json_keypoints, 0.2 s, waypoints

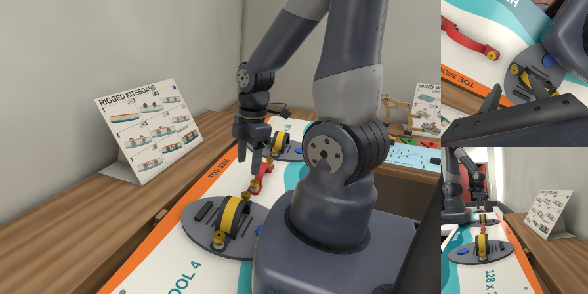R 268 -114 149, 0 0 -100, -76 65 0, 60. Base. Camera 83 482 477, 37 -83 -42, -91 -42 3
{"arm": {"points": [267.8, -113.7, 269.2, 298.3, -139.8, 149.3, 237.4, -87.7, 149.2]}, "base": [0.0, 0.0, 0.000]}

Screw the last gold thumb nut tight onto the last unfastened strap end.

{"arm": {"points": [267.4, -114.2, 294.1, 297.4, -140.2, 174.0, 236.6, -88.1, 174.3]}}
